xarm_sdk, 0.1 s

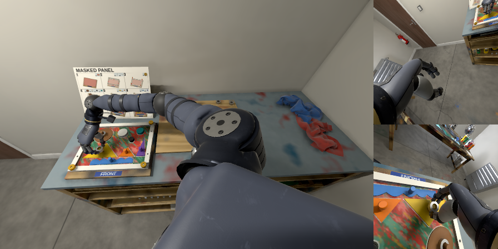R 610 -202 931, 1 0 -100, 5 100 0, 24, tips 15 27 124, 24 65 125, 6 66 125, -10 43 56, -22 42 51. L 376 482 1241, 0 0 -100, -94 34 0, 34, tips 15 -22 124, 24 -72 126, 6 -71 125, -10 -40 66, -22 -39 60. Base. Head -65 49. Camera 83 -70 1498, 28 -59 -75, -91 -42 0
right.set_servo_cartesian([609.9, -201.6, 930.8, -180.0, 0.5, 177.4])
right.set_gripper_position(210)
right.move_thumb(14.6, 26.7, 124.4)
right.move_index(23.6, 64.6, 125.5)
right.move_middle(5.8, 66.2, 125.5)
right.move_ring(-10.2, 42.9, 56.2)
right.move_little(-21.6, 41.6, 50.8)
left.set_servo_cartesian([375.7, 481.6, 1241.3, -180.0, -0.2, -110.1])
left.set_gripper_position(301)
left.move_thumb(14.9, -22.5, 124.0)
left.move_index(23.7, -71.7, 125.7)
left.move_middle(6.3, -71.3, 125.2)
left.move_ring(-9.7, -40.0, 65.9)
left.move_little(-21.6, -38.8, 59.9)
base.move(0.0, 0.0, 0.0)
head.move(-64.9, 49.0)

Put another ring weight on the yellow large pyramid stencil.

right.set_servo_cartesian([609.4, -201.7, 913.9, -180.0, 0.4, 177.4])
right.set_gripper_position(81)
right.move_thumb(14.4, 36.2, 122.1)
right.move_index(23.2, 61.1, 124.6)
right.move_middle(5.7, 60.2, 123.4)
right.move_ring(-10.4, 43.0, 56.0)
right.move_little(-21.7, 41.9, 51.1)
left.set_servo_cartesian([375.8, 481.6, 1241.1, -180.0, -0.3, -110.1])
left.set_gripper_position(303)
left.move_thumb(15.1, -22.3, 124.0)
left.move_index(23.8, -72.2, 125.7)
left.move_middle(6.3, -70.5, 125.2)
left.move_ring(-9.8, -40.2, 65.5)
left.move_little(-21.4, -38.8, 60.0)
base.move(0.0, -0.1, 0.0)
